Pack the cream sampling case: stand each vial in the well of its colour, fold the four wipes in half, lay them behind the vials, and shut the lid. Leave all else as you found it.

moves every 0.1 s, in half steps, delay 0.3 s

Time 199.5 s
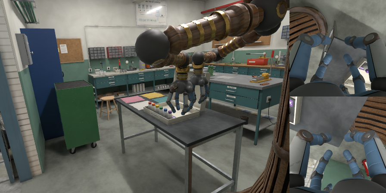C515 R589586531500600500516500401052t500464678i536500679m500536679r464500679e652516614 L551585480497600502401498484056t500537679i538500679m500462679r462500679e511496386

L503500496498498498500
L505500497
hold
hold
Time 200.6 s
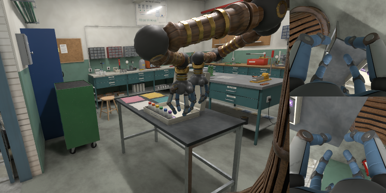C515 R589586531500600500516500401052t500464678i536500679m500536679r464500679e652516614 L552586479500600500401500483056t500537679i538500679m500462679r462500679e510494386

B500514482
B500519477
B500523471
B500527466
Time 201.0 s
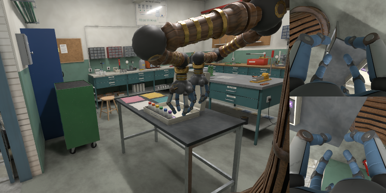C515 R590586531500600500514500401052t500464678i536500679m500536679r464500679e656516611 L551585480500600500401500486056t500537679i538500679m500462679r462500679e506494388

B501531462
B501535457
B501538452
B501541447
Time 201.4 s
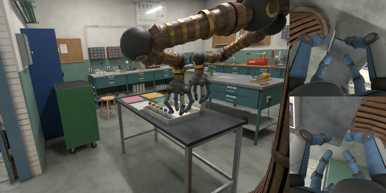C515 R591586530500600500506500400052t500464678i536500679m500536679r464500679e662516605 L548585481500600500400500494056t500537679i538500679m500462679r462500679e497494393

B502544443
B502548440
B502551436
B503554432
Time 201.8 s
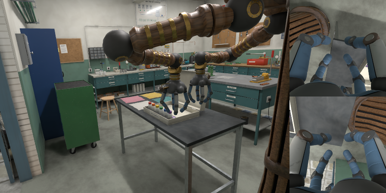C515 R592586527500600500491500400052t500464678i536500679m500536679r464500679e674516591 L543586485500600500400500508056t500537679i538500679m500462679r462500679e479494406

B503556429
B503558427
B503560424
B504562422
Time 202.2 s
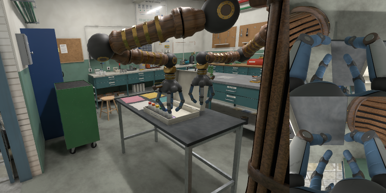C515 R594586523500600500472500404052t500464678i536500679m500536679r464500679e686516570 L537585492500600500404500528056t500537679i538500679m500462679r462500679e459494426

B504563420
B504565418
B504566417
B504566416
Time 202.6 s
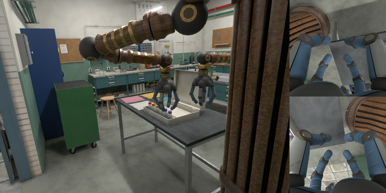C515 R594586518500600500450500413052t500464678i536500679m500536679r464500679e695516542 L531585501500600500413500549056t500537679i538500679m500462679r462500679e440494456

B504566416
B504566416
B504566416
B504566417
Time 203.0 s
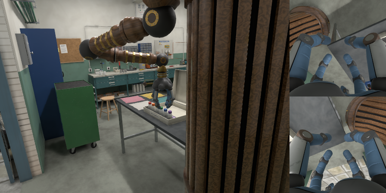C515 R593586513500600500430500429052t500464678i536500679m500536679r464500679e696516511 L528586512500600500428500570056t500537679i538500679m500462679r462500679e429494491

B504565418
B504564419
B503563420
B503561423
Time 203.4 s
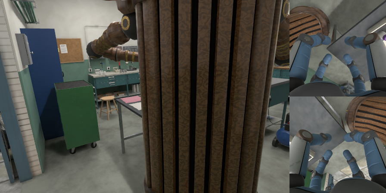C515 R591586508500600500414500449052t500464678i536500679m500536679r464500679e690516479 L528586524500600500449500586056t500537679i538500679m500462679r462500679e426494529

B503559425
B503557428
B503555430
B503553434
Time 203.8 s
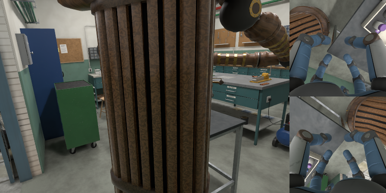C515 R587586504500600500404500472052t500464678i536500679m500536679r464500679e677516452 L530586535500600500471500596056t500537679i538500679m500462679r462500679e433494565

B502550437
B501546441
B501543445
B501540450
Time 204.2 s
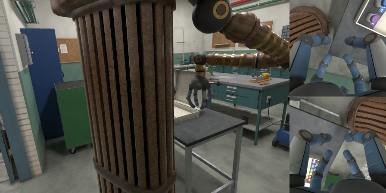C515 R584586502500600500400500493052t500464678i536500679m500536679r464500679e660516431 L535586544500600500492500600056t500537679i538500679m500462679r462500679e447494594

B501537454
B501533459
B501529463
B501525468
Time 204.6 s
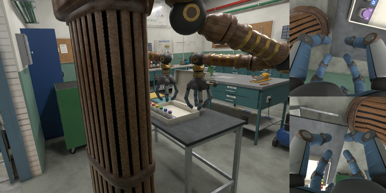C515 R581586500500600500401500510052t500464678i536500679m500536679r464500679e644516417 L540585550500600500509500600056t500537679i538500679m500462679r462500679e461494614

B500521474
B500516479
B500512484
B500508490
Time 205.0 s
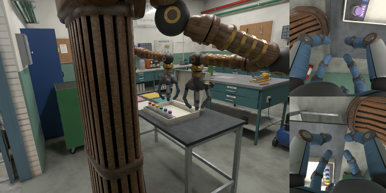C515 R578586500500600500402500522052t500464678i536500679m500536679r464500679e631516410 L544586554500600500521500598056t500537679i538500679m500462679r462500679e473494627

B500504495
B500502499
B500504500
B500508500
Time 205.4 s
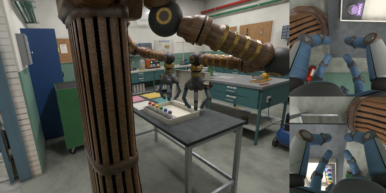C515 R577586499500600500404500526052t500464678i536500679m500536679r464500679e626516407 L545586555500600500526500597056t500537679i538500679m500462679r462500679e479494632

B501512500
B501516500
B501519500
B501523500
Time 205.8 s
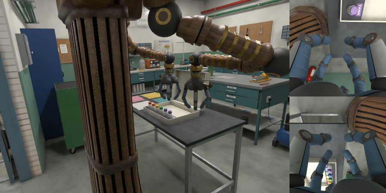C515 R577586500500600500404500527052t500464678i536500679m500536679r464500679e625516408 L545585556500600500526500597056t500537679i538500679m500462679r462500679e478494633

B502526500
B502529500
B502532500
B502536500
